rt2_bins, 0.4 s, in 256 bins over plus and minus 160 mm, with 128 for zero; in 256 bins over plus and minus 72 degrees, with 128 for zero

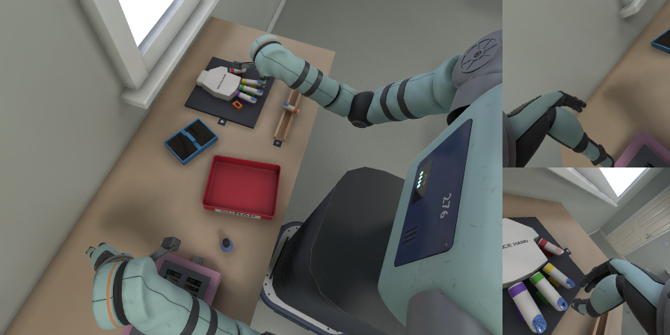R 473 -350 869, 1 3 -100, 20 -98 -3, 22, tips 13 22 104, 18 57 105, 4 57 105. L 490 269 950, -1 0 -100, -100 0 1, 81, tips 13 10 103, 18 -89 104, 3 -90 105. Base. Camera 268 227 1513, 15 -40 -90, -90 -44 5

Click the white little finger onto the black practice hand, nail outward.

0 69 139 134 126 128 109 186 128 128 128 128 128 128 128 128 128 128 128 128 128 128 128 0 128 128 128 128 128 128 128 128 128 128 128 128
